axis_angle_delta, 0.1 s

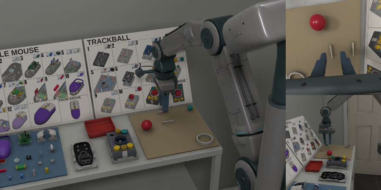R 592 -80 902, 0 0 -100, 93 -37 0, 30. Camera -544 784 1857, 70 -47 -54, -57 -82 -2

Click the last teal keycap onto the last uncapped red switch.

position: 0.3 -5.3 0.0; rotation: 0.00 0.00 -1.00 5.0
